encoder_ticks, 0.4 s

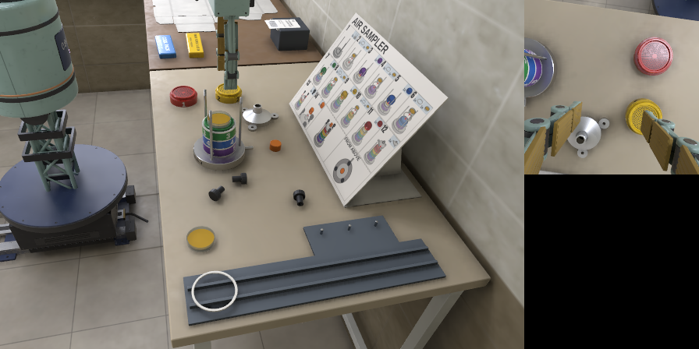R joints 35 39 115 -2 27 -33, 599 -396 120, 0 -1 -100, 0 100 -1, 94. Torso joints 151. Base. Camera 430 -1360 632, 22 72 -66, 97 -23 7
2441,2488,3352,2031,2350,1668,94,151,0,0,2048

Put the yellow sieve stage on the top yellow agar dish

2382,2521,3388,2051,2284,1708,94,151,0,0,2048
